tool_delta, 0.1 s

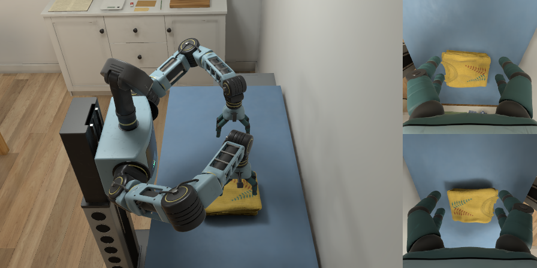R 92 1040 829, 0 100 0, -100 0 -1, 101, tips 18 -58 131, 19 58 131, -19 58 131, -19 -58 132. L 94 1039 1118, 0 100 0, 100 0 1, 101, tips 19 58 132, 19 -59 131, -19 -59 131, -19 59 131. Base. Camera 1290, -2 69 73, 100 3 0

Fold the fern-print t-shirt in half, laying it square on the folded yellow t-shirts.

done
